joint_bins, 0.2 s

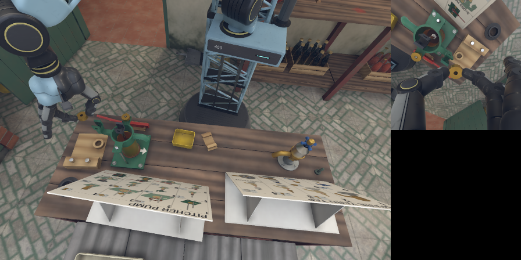R joints 24 37 -9 83 6 59 10, 718 -389 274, 2 -3 -100, 72 -70 4, 23, tips 0 -24 175, 30 100 175, 0 21 177, -30 100 175. Torso joints 531. Base. Camera 964 27 780, -50 -10 -86, -27 96 5

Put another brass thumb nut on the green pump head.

120 126 132 134 125 123 126 13 128 128 128 128 128 128 128 128 128 128 128 128 128 128 128 128
